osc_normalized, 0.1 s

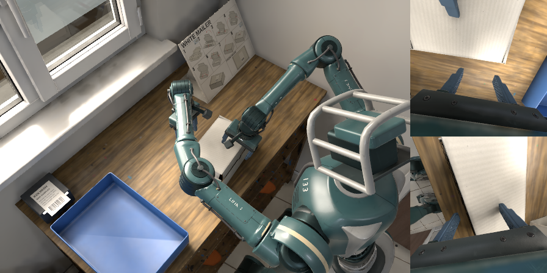R 412 -35 97, 24 2 -97, 97 11 24, 89. L 566 48 130, -9 3 -100, -6 100 4, 67. Base. Camera 16 599 1185, 38 -45 -81, -76 -65 0

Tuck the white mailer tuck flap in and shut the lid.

[-0.006, 0.001, -0.043, 0.000, 0.000, 0.000, -0.61, 0.019, 0.124, 0.013, 0.047, -0.034, -0.094, 0.09, 0.000, 0.000, 0.000]
